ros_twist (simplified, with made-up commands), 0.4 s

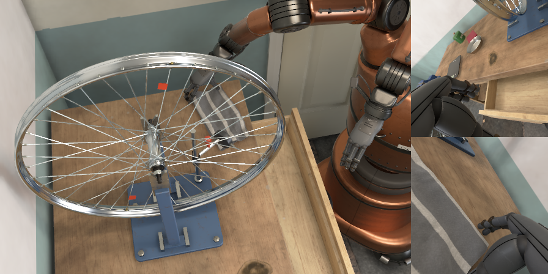R 374 -559 896, 9 -5 -99, 90 -43 10, 81, tips 13 -19 100, 20 86 105, 5 86 105, -9 33 55. L 427 -42 1090, 0 0 -100, -100 0 0, 81, tips 13 10 103, 18 -89 104, 3 -89 105, -11 -90 102. Camera 1194 105 2245, -43 -35 -83, -57 82 -5

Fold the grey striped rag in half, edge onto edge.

right_twist: {linear: {x: 0.015, y: 0.005, z: 0.000}, angular: {x: 0.02, y: 0.04, z: 0.31}}
right_gripper: {position: 0.081}
right_thumb: {thumb_x: -0.002, thumb_y: 0.028, thumb_z: 0.012}
right_index: {index_x: 0.000, index_y: 0.000, index_z: 0.000}
right_middle: {middle_x: 0.000, middle_y: 0.000, middle_z: 0.000}
right_ring: {ring_x: 0.000, ring_y: 0.000, ring_z: 0.000}
left_twist: {linear: {x: 0.000, y: 0.000, z: 0.000}, angular: {x: 0.00, y: 0.00, z: 0.00}}
left_gripper: {position: 0.081}
left_thumb: {thumb_x: 0.000, thumb_y: 0.000, thumb_z: 0.000}
left_index: {index_x: 0.000, index_y: 0.000, index_z: 0.000}
left_middle: {middle_x: 0.000, middle_y: 0.000, middle_z: 0.000}
left_ring: {ring_x: 0.000, ring_y: 0.000, ring_z: 0.000}
